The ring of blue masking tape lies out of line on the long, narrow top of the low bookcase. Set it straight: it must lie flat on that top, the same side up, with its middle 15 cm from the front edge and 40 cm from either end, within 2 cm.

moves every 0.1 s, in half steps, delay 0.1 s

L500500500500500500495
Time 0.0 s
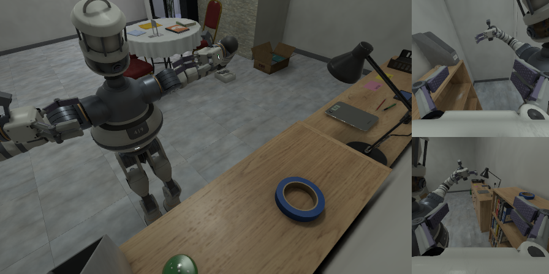C543 R416578362590507543543502410120e312614355 L481578416431507428431522569120e514613512

L509504489503496500500
L520508472507490501487
L538512448512482502500
L550516430514474501485
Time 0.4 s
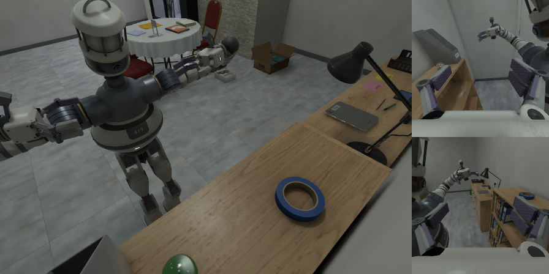C543 R416578362590507543543502410120e312614355 L484579413433509426428520567106e514612512

L561522416517468501500
L568526408520466501491
L570526405522464502500
L571526403522462502490
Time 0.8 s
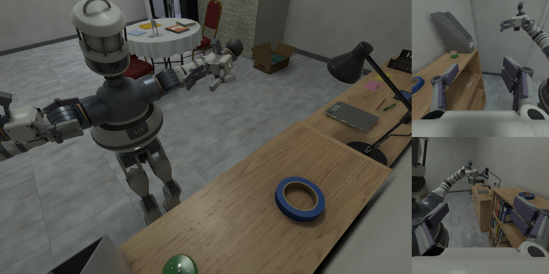C543 R416578362590507543543502410120e312614355 L495583397448518416417512554089e517606505

L571528403522462502500
L571528403522462502491
L569528404522462502500
L567528405520462501491e500444430
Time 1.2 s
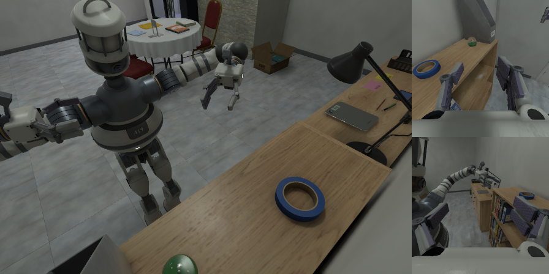C543 R416578362590507543543502410120e312614355 L508588379468530410406504535070e520597495

L570528405520462501500e497444422
L570530405520462501492
L569532404520462501500e475426404
L566534404520462501500e459418399
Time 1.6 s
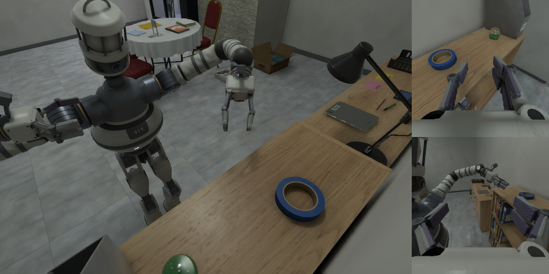C543 R416578362590507543543502410120e312614355 L521594361488542410401500513052e519586480

L566532407520460501500e445420390
L566534407520460501500e438436374
L561532413518464500500e436458373
L551532423517468498500e440480378
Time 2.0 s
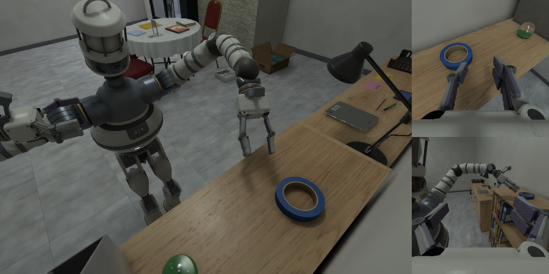C543 R416578362590507543543501410120e312614355 L533601343508554416401498490052e511573459

L538530438514474499500e449496396
L525524451511478499500e456506418
L515518469506486499500e469506443
Le485502475
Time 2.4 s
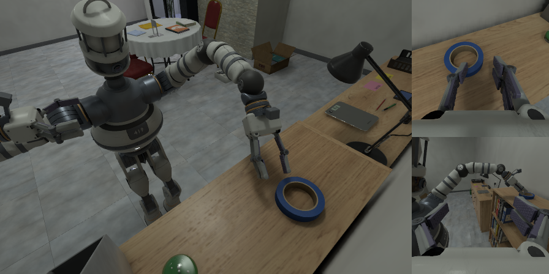C543 R416578362590507543543502410120e312614355 L540606332520562424403499474052e502572439

L504504495
hold
hold
hold
